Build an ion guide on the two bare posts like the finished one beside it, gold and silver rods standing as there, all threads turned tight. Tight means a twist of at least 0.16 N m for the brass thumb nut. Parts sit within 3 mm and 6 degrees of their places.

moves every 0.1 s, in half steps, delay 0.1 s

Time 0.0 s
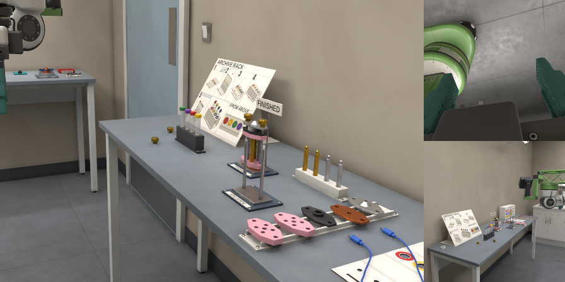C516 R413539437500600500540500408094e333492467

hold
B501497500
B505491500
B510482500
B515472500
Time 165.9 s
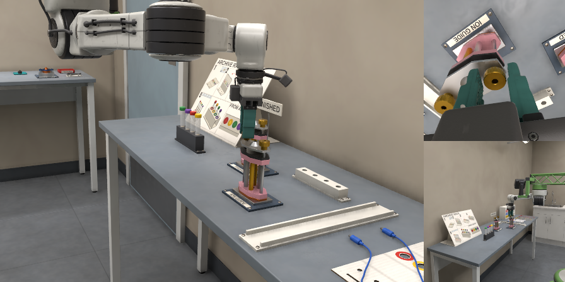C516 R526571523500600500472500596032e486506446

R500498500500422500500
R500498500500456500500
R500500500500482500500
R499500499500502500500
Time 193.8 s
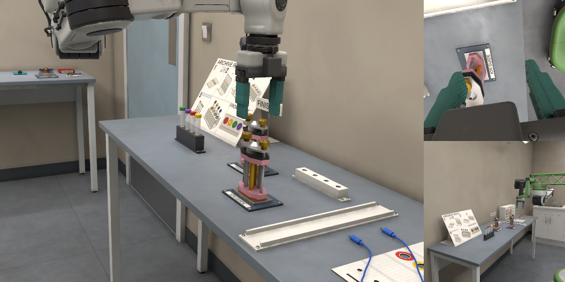C516 R527549482500600500413500451071e458495431

hold
hold
hold
hold
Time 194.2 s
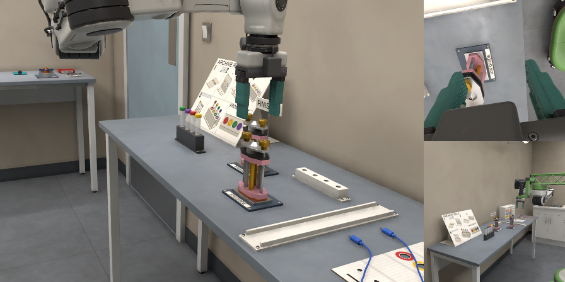C516 R527549482500600500413500451071e458495431

hold
hold
hold
hold
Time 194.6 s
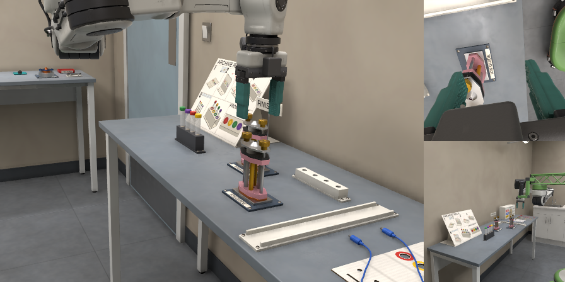C516 R527549482500600500413500451071e458495431

done
